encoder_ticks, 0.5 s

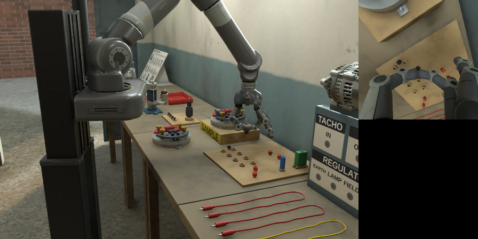R joints -38 46 -18 102 11 41 11, 566 225 898, 1 0 -100, 97 -25 1, 0, tips 0 -11 158, 30 95 176, 0 8 160, -30 95 176. Torso joints 844. Base. Camera 256 -1108 1353, 2 96 -29, 100 -3 -1
1614,2571,1844,3204,2174,2517,2178,0,0,-11,158,30,95,176,0,8,160,-30,95,176,844,0,0,2048

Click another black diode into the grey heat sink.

1502,2491,1867,3365,2192,2416,2240,0,0,-5,155,30,95,176,0,-1,155,-30,95,177,844,0,0,2048
